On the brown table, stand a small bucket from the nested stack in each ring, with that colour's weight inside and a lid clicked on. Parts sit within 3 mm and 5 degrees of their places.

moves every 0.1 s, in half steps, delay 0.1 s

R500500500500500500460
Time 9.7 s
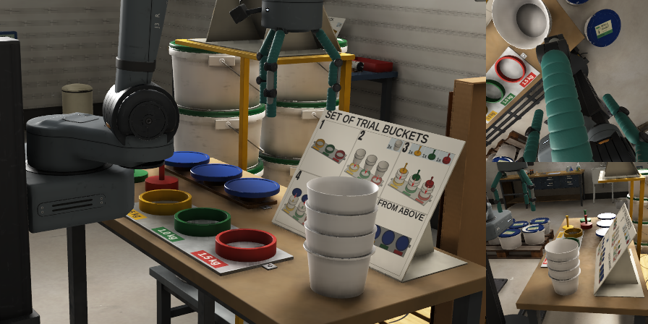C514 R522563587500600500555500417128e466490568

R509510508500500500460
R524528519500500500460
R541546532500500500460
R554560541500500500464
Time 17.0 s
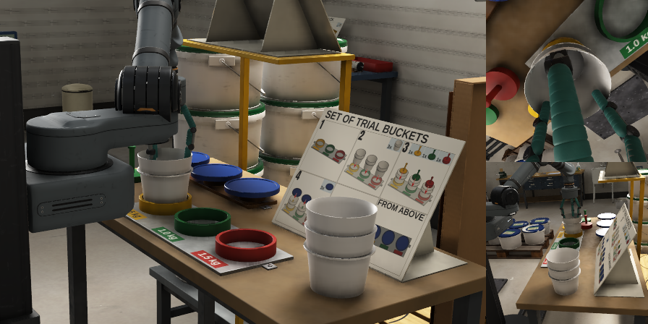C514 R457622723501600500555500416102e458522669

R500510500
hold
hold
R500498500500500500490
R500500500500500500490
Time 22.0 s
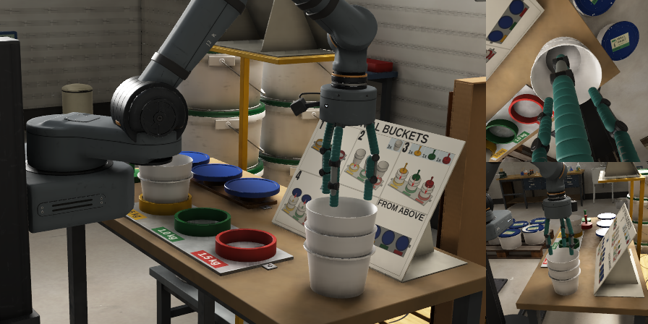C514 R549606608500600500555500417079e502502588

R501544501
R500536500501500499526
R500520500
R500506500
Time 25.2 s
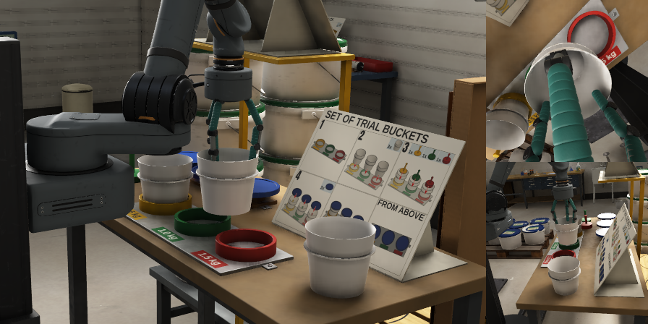C514 R493609673501600499555499416102e478500624

R464522543
R483512522
R496504507
hold
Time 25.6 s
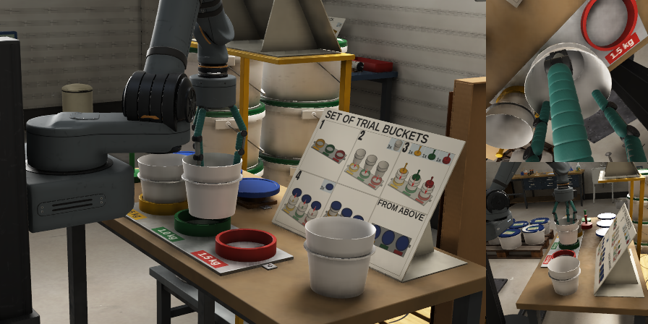C514 R487613680501600500555499416102e475503633

hold
hold
R489500512
R478504524
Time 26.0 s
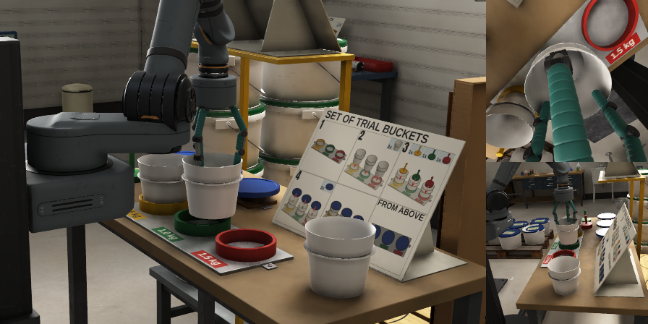C514 R487613680500600500555500416102e476504633

R473516530
R476530527
R485538516
R496540504
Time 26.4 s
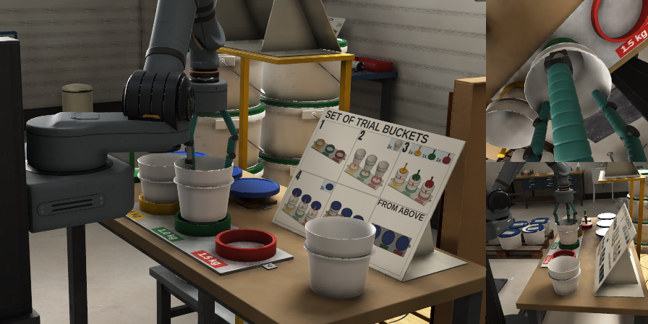C514 R481618686500600500555500417102e473506639

R500532500
R500522500
R500510500
hold
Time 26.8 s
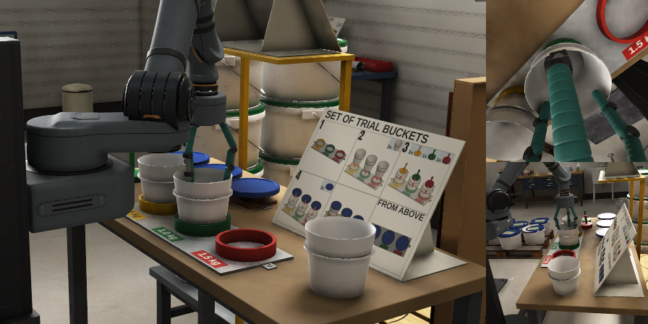C514 R481624686500600500555500416102e474509642

hold
R500500500500500500490
R500500500500500500490
R500500500500500500490
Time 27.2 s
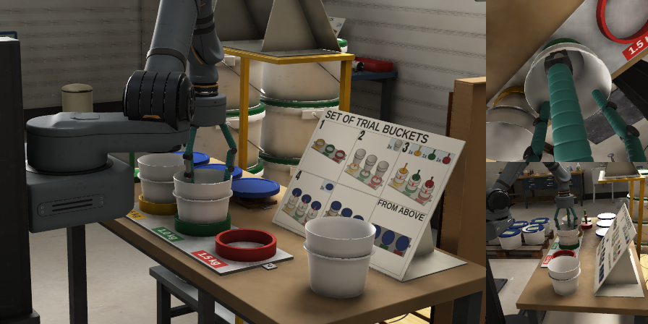C514 R481624686500600500555500416100e474510642

R500500500500500500479
hold
hold
hold
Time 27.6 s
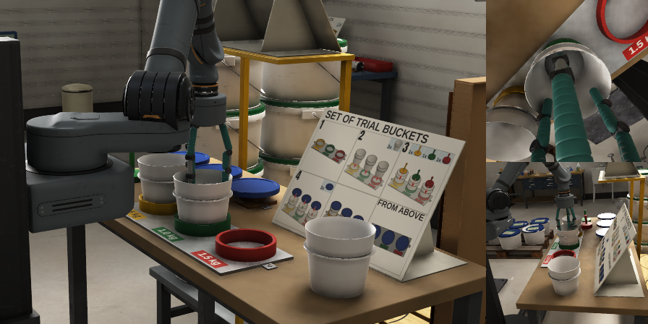C514 R481624686500600500555500416079e474510642

hold
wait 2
R500472500
R501444499
R509428487
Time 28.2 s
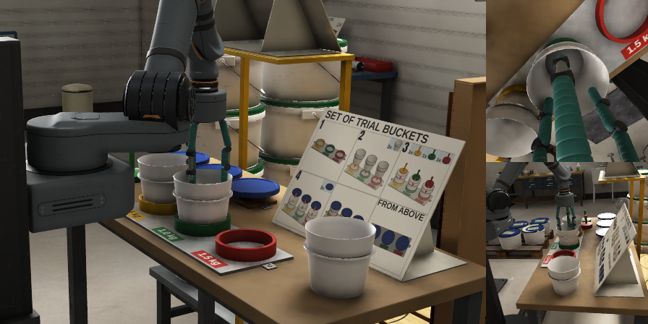C514 R481620686500600500555500416078e473508641

R521426474
R543442450
R560462431
R571480419
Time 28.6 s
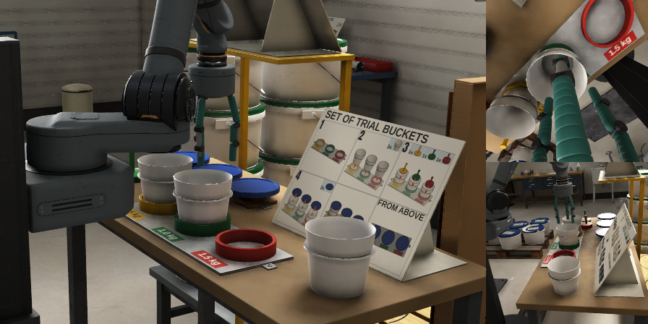C514 R488606679500600501555501417078e474501631

R573492417
R570500417
R571504419
R571508419
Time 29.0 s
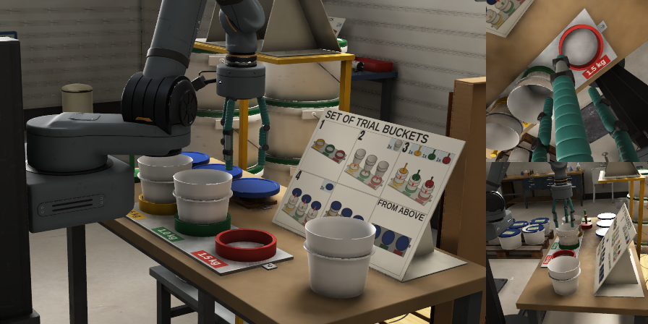C514 R503605661500600501555501417078e480498617

R570512417
R571514419
R571514419
R570516420
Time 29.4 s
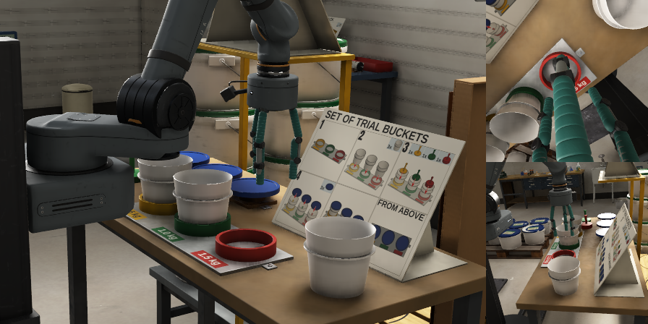C514 R519607643500600501555501417078e487498607

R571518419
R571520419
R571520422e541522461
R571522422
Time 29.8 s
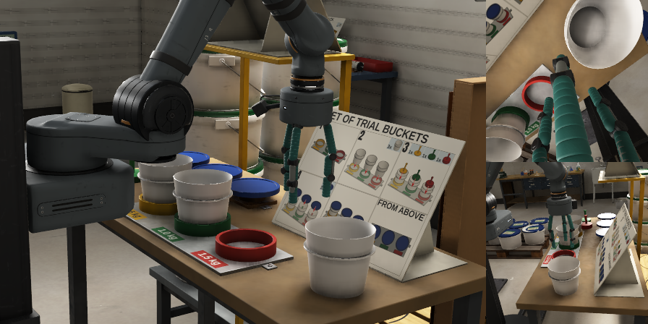C514 R534611625500600501555501417078e495500598

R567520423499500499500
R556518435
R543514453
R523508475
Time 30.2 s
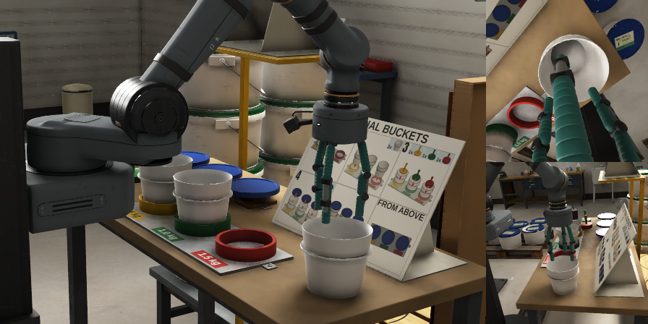C514 R548616610499600500555501417078e504505591

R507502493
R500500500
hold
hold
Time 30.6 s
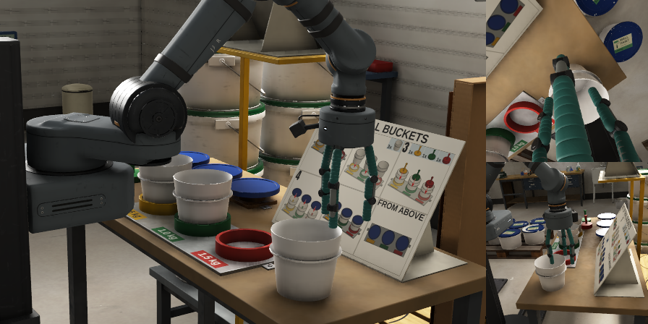C514 R549616608500600500555500417078e506506589

hold
R473492494
R443486486
R417484478
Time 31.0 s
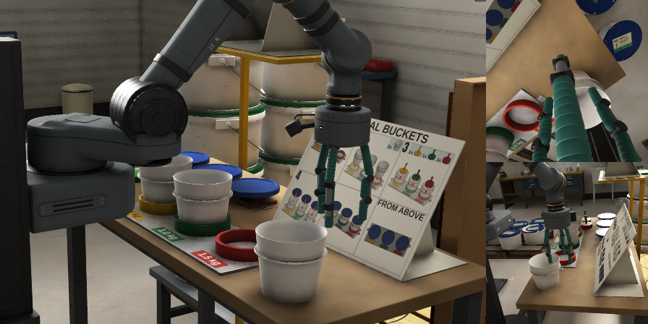C514 R546615607500600500555500417078e504505589

R403488476
R420506481
R444520487
R473518494
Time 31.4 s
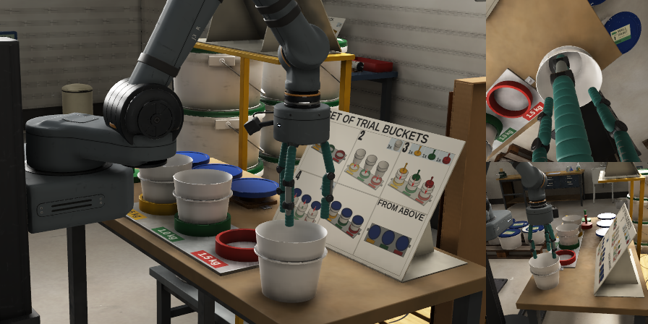C514 R528615603501600500555499417078e491498584

hold
hold
R500500500
R500504500
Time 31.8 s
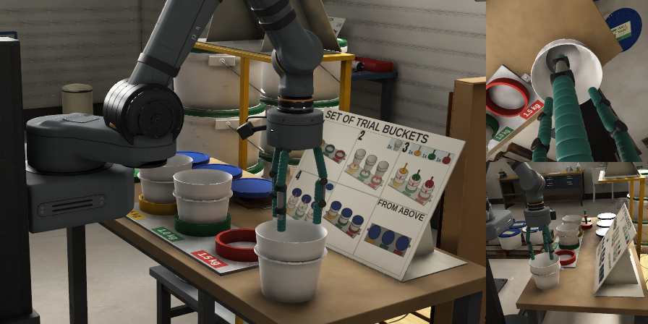C514 R526616602500600500555500417078e491497583

R501520499
R501536499
R501540499
R500536500500500500526
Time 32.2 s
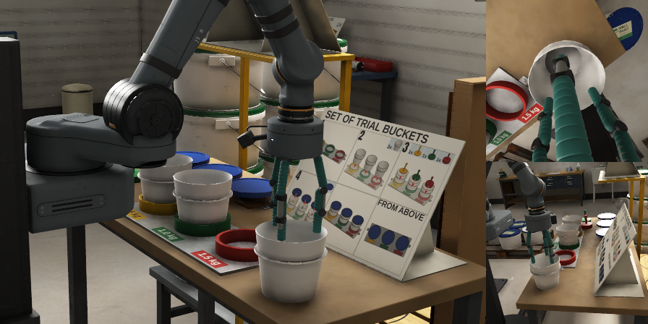C514 R526622602500600500555500417078e494499585

R500522500
hold
hold
hold
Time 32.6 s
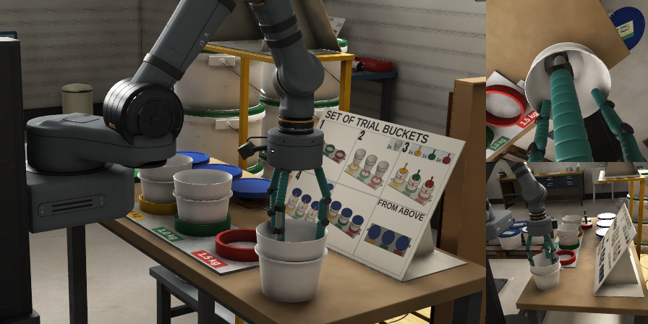C514 R526625602500600500555500416095e497502587

hold
hold
hold
R499478501
R495458509
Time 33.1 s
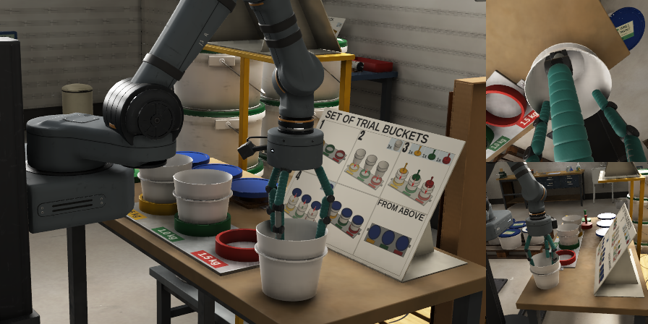C514 R526625602500600500555500417101e497502587

R485452535
R473456562
R465464579
R463472585
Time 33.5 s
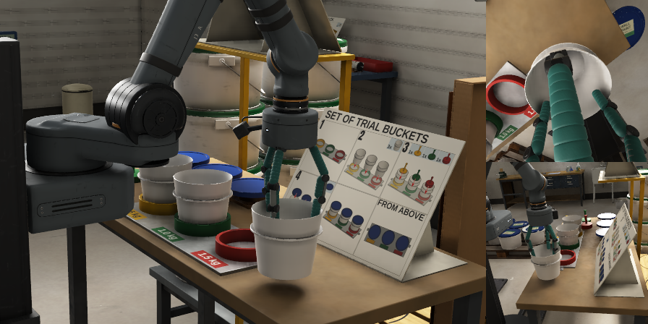C514 R523616609500600500555500416101e490497588

R463478585
R464482587e486502539
R464490584
R464498578
